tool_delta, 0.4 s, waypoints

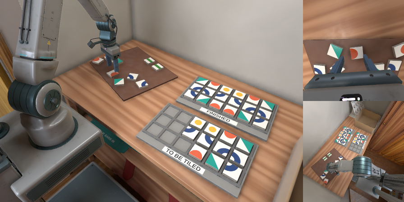R -199 567 888, 0 100 -1, -63 1 78, 60. Base. Camera 1456, 0 67 74, 100 0 0

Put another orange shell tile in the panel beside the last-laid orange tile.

R500513508499500493500 B500500500
